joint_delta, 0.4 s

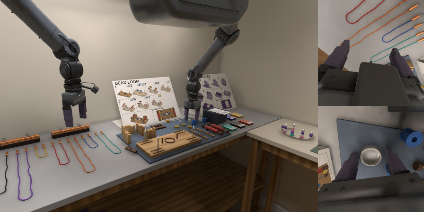R joints 54 51 -108 65 -39 -3 -2, 405 -451 27, 0 0 -100, -94 -33 0, 62. L joints 86 38 -132 104 -47 -13 -162, 390 239 160, 0 0 -100, 72 -70 0, 94. Torso joints 777. Base. Camera -459 417 457, 78 -56 -28, -57 -82 2

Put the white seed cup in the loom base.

R500500500500500500500494 B500500500
